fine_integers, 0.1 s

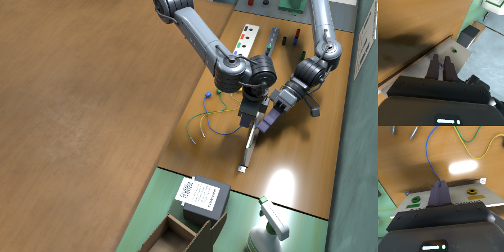R 480 -27 61, -4 -8 -100, -86 52 0, 4. L 506 21 53, 42 -74 -52, 49 -30 82, 16. Camera 1090 -288 888, -60 9 -79, 18 98 -3
48002,-2742,6128,15074,-26678,678,357,50647,2058,5338,19540,8287,1389,1553

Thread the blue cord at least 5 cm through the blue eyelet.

48357,-2105,6184,15089,-26696,666,48,50634,2051,5338,19539,8285,1383,1553
